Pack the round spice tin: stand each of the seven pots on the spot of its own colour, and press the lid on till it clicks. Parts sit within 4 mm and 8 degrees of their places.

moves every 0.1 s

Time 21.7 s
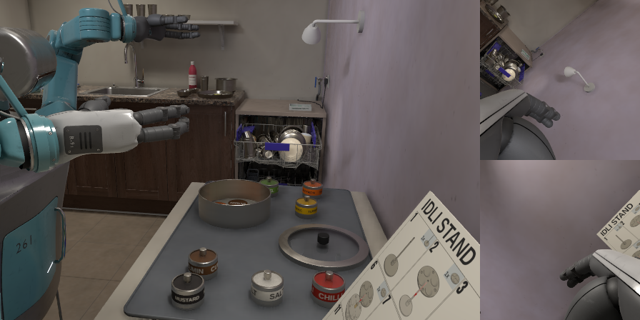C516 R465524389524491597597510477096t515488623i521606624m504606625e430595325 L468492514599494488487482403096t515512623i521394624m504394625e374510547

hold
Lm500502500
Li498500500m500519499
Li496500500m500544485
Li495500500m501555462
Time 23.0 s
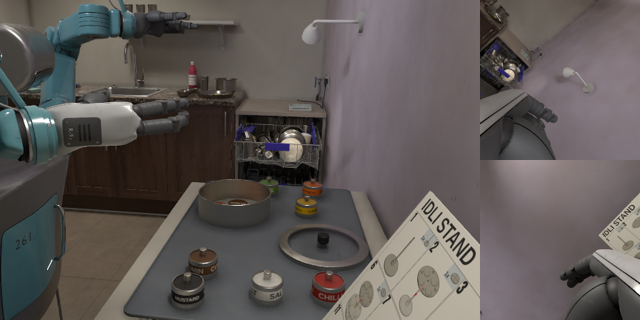C516 R465520389524491597597510477096t515488623i521606624m504606625e427591321 L467489514599494488487482403072t515512623i516394624m506456574e372508546

R497476500e472465477 L497476500e489472493
R500479500e475467482 L501478500e491471493
R503485499500500501500e478472486 L503484500e494474495
R504493499e482481489 L504493500500500501500e497483496
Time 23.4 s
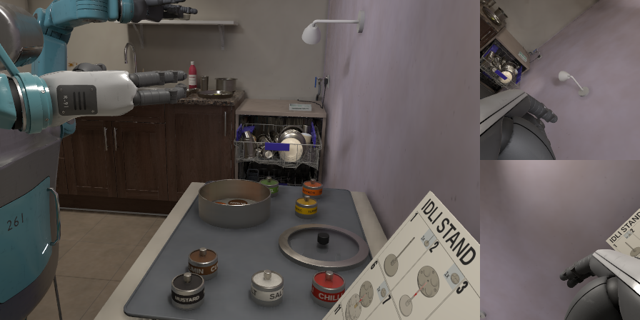C516 R465512389524491597597510477096t515488623i521606624m504606625e416578313 L467481514599494488487482403072t515512623i516394624m506456574e368496543

Re490491493
hold
hold
hold
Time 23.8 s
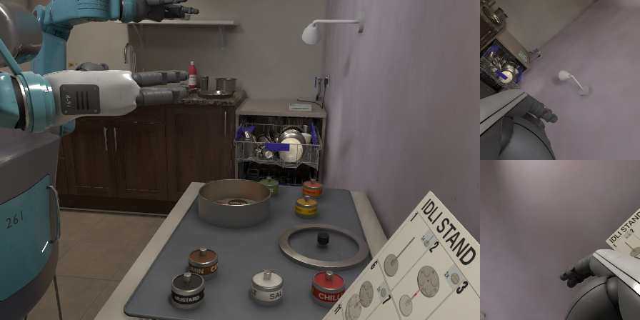C516 R465512389524491597597510477096t515488623i521606624m504606625e413575312 L468481514599494488487482403072t515512623i516394624m506456574e368494543

L502506502501502501500t500498500i500501500e507507510
L507513505503504503500t500493502i500507502e514515519
L512522509505506505500t500488501i500511501e514522524
L515528511506508506500t500485501i500515501
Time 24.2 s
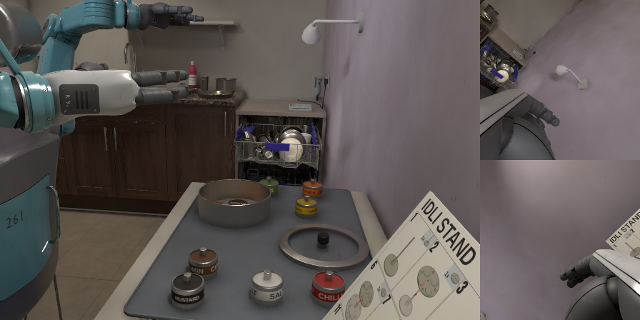C516 R465512389524491597597510477096t515488623i521606624m504606625e413575312 L471488516598500481482486403058t515503625i516404626m506456574e372500549

R500500500 L518535514507510508500i500512500
L520541516509511509500t500490500i500512500
L522544517510512510500t500489500i500512500
L523544517510512510500t500489500i500512500
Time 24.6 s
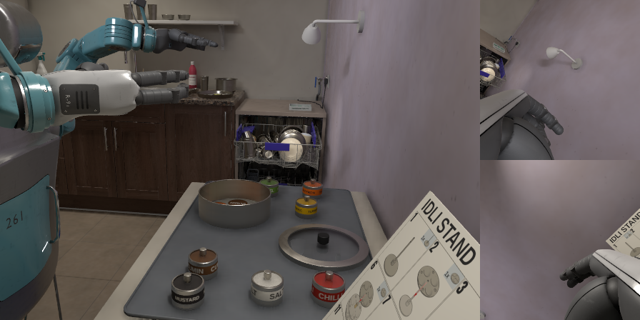C516 R465512389524491597597510477096t515488623i521606624m504606625e413576312 L480506522593516466467495406036t515489625i516420626m506456574e378516561

L523544517509512510500t500490500i500512500
L524544516509512510500t500491500i500511500e511544514
L524544515510513510500t500491500i500505500e500522505
L523545515510512510500t500501500e492504501
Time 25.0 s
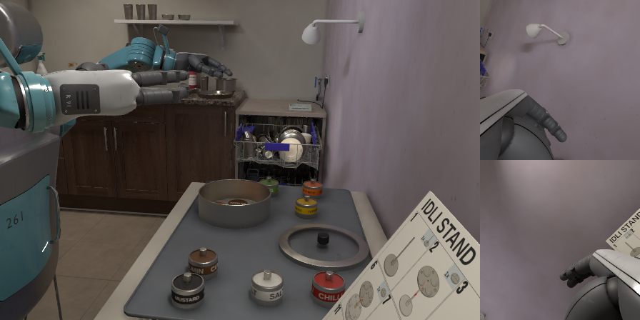C516 R465512389524491597597510477096t515488623i521606624m504606625e413575312 L490525528582534454450502414019t515478625i516431626m506456574e382534567

L522545516510512510500t501491498i501512497m500500498
L524546517510512510500t500497500i499502500m500500499
L524545517510512510500t500494499i500504499
L524545516509512510500t501485496i502512496m500500498
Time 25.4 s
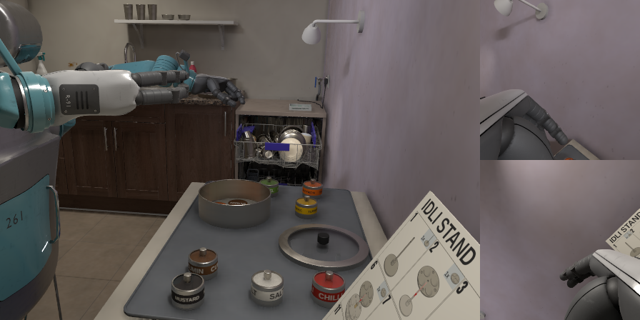C516 R465512389524491597597510477096t515488623i521606624m504606625e413576312 L499545534566552446435506425011t516473624i516437624m506456573e383534567

L524544516510512510500t500498500i500501500m500500501
L524544516510512510500t500503501i499494502
L524545516510512510500t499507502
L524545515510512510500i499495501
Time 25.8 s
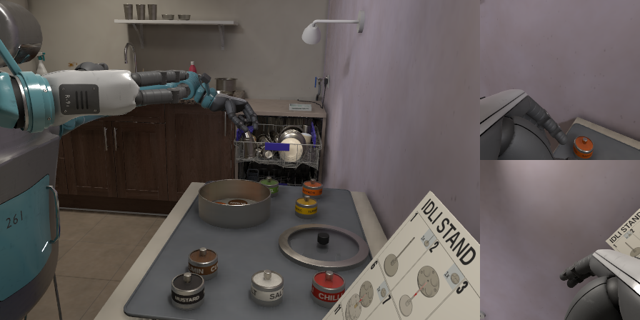C516 R465512389524491597597510477096t515488623i521606624m504606625e413575312 L509564540548568444422505438012t515472624i516435625m506456574e395549568

L524544514510512509500
L523541513510512509500
L519535510509510508500
L515526507507507506500
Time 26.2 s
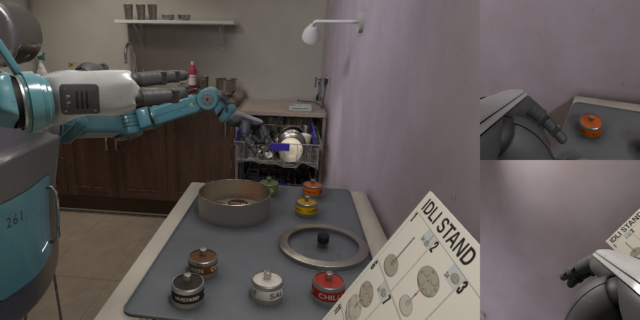C516 R465512389524491597597510477096t515488623i521606624m504606625e413575312 L517581545530579447412501452013t515473624i515434626m506456574e410566562

L509517506505504503500
L505510504503503502500
L504508503502502502500
L504507502
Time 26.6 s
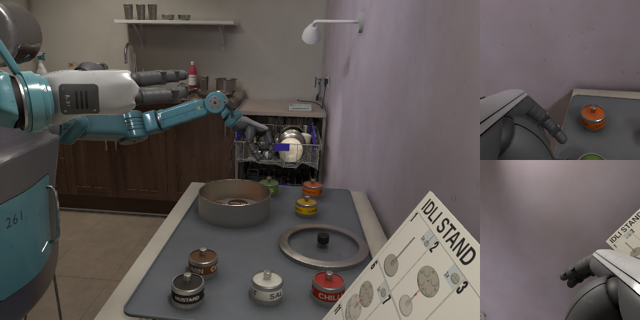C516 R465512389524491597597510477096t515488623i521606624m504606625e413575312 L519585547525582449410500456013t515473624i515434626m506456574e415568559

L502505501501501501500
hold
hold
L502508494
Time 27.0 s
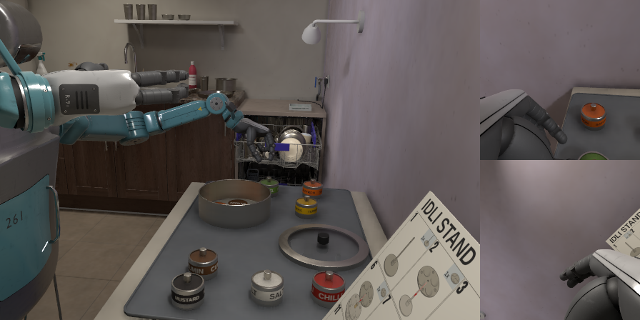C516 R465512389524491597597510477096t515488623i521606624m504606625e413575312 L520587547524583450410500457013t515473624i515434626m506456574e416568559

L504518487
L505524483
L505524484t500497500i500503500
L505520487t500495500i500505500
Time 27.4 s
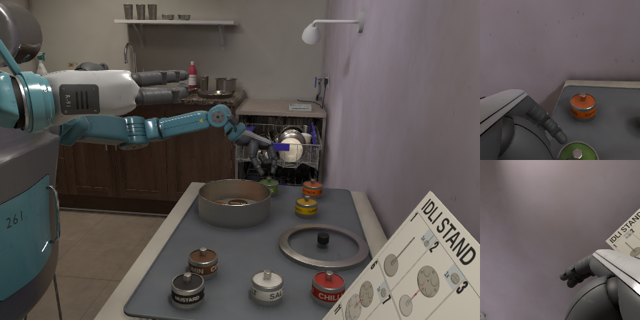C516 R465512389524491597597510477096t515488623i521606624m504606625e413576312 L522596540524583450410500457011t515472624i515435626m506456574e416572557

L504515491t500495500i500505500
L502509495t500496500i500506500
L501504498t500496500i501506500
Lt500496500i501506500
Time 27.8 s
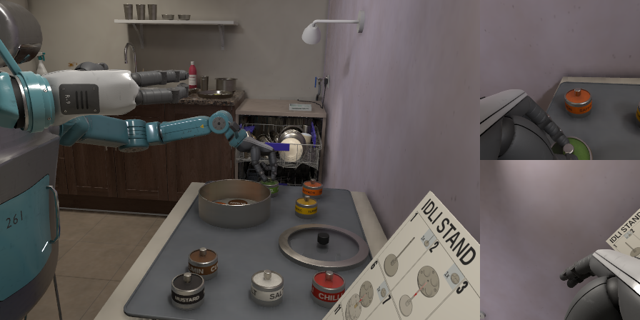C516 R465512389524491597597510477096t515488623i521606624m504606625e413575312 L522599538524583449410500457003t516467625i516441626m506456574e417574556

Lt499500500i500502500
Lt500496499i501506498m500500499
Lt500491497i501510496m500500497
L500499500t500492497
L500488500t500495498i501505498m500500497
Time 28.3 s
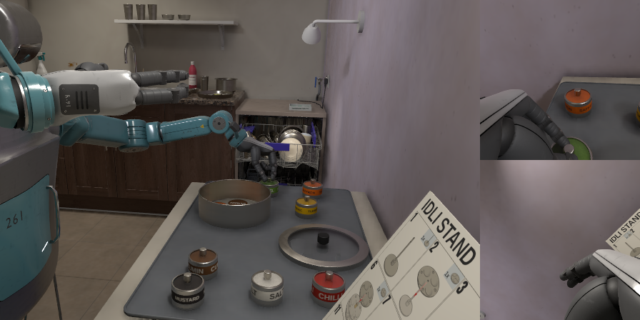C516 R465512389524491597597510477096t515488623i521606624m504606625e413576312 L522599538524583449410500457002t515466624i516443626m506456572e417574556

L500475500m500500497
L499460500m500500497
L499452498500499499500t501494499m500500497
L496458490500495500500t501493498i501507498m500500497
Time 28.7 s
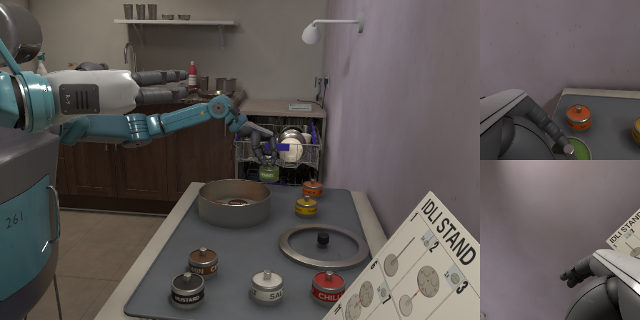C516 R465512389524491597597510477096t515488623i521606624m504606625e413575312 L522585538525583450410500456003t515467624i516442625m506456568e419569557

L492471482500490500500t501492498i501508498m500500497
L490486475500485500500t501491497i501509497m500500497
L489496472500482500500t501490497i501510496m500500497
L488501469500481500500t502488497i502511496
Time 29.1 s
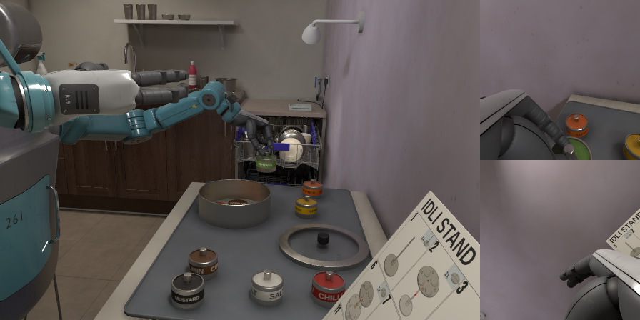C516 R465512389524491597597510477096t515488623i521606624m504606625e413576312 L519577529534583456421500439002t515466624i516443625m506456565e419567558

L487502468500481500500m500499498
L487503467499481500500
L488502468499481500500
L490502472499483500500
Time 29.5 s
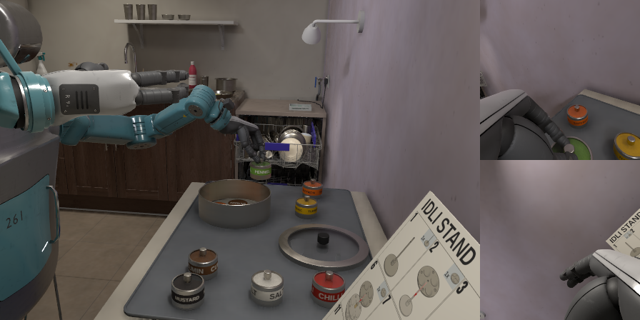C516 R465512389524491597597510477096t515488623i521606624m504606625e413575312 L514578517544583465438500422002t516466624i516443625m506455563e425571553

L492501477500486501500
L494501484500490501500e515499489
L496500490500494500500e508495495
L498500496e503496499
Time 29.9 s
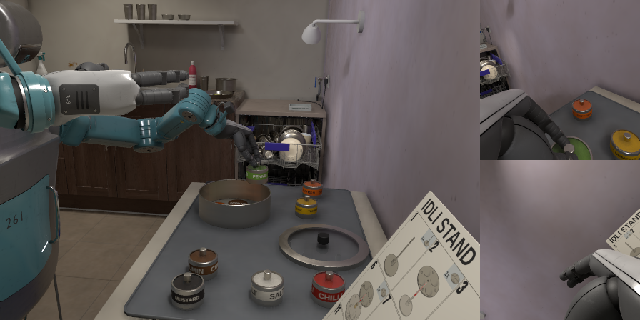C516 R465512389524491597597510477096t515488623i521606624m504606625e413575312 L511579509550583474454500411002t516466624i516443625m506455563e431571548

hold
hold
L500500500
L499501500
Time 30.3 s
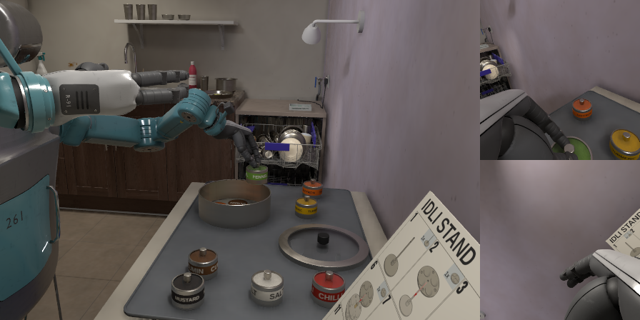C516 R465512389524491597597510477096t515488623i521606624m504606625e413575312 L511579509550583474454500411002t516466624i516443625m506455563e431571548

L499509499e497499503
L499518499e495498505
L500527499e492503505
L500532500
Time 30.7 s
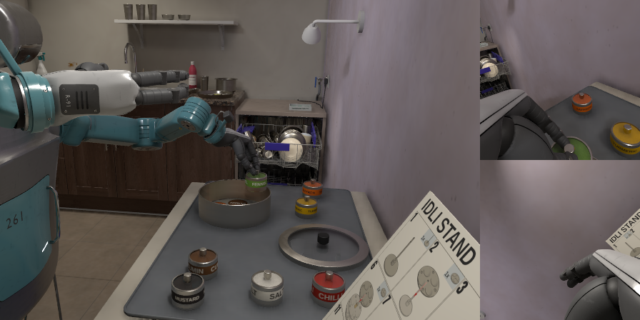C516 R465512389524491597597510477096t515488623i521606624m504606625e413575312 L511586508550583474454500411002t516466624i516443625m506455563e429571549

L499531500
L499526500
L500519500
L500513500t501492497i501508497
